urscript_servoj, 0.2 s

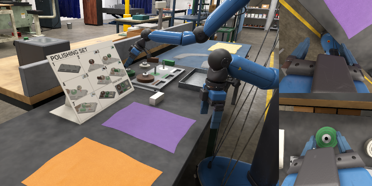R joints 20 32 60 0 -60 0, 697 -445 78, 49 -18 -85, -35 -94 0, 64. L joints 7 0 111 0 -111 -7, 426 259 75, 0 0 -100, 0 -100 0, 94. Torso joints 767. Base. Camera 762 931 487, -9 -91 -41, -100 9 2
servoj([0.3573, 0.5547, 1.0552, 0.0028, -1.0548, -0.0032]) # right
rq_move(80) # right
servoj([0.1242, 0.0059, 1.9344, -0.0011, -1.9397, -0.1269]) # left
rq_move(0) # left
set_torso([0.767])
set_base([0.000, 0.000, 0.0000])

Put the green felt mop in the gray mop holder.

servoj([0.3541, 0.5549, 1.0192, -0.0019, -1.0110, 0.0005]) # right
set_base([0.000, 0.000, 0.0003])
